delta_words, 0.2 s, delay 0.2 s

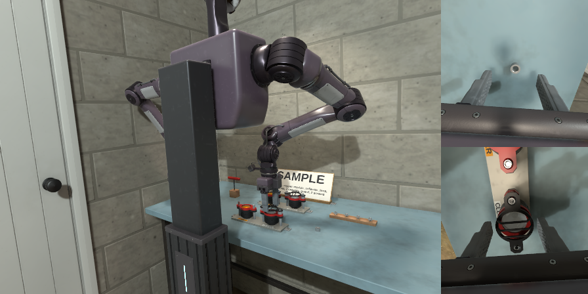R 174 357 968, 0 100 0, 66 0 75, 64. L -238 377 1296, 0 100 0, -66 0 -75, 65. Base. Camera 439, -1 11 99, 100 7 0

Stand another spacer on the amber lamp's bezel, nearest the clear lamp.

R up 18 tipaway 0 L right 0 B500500500
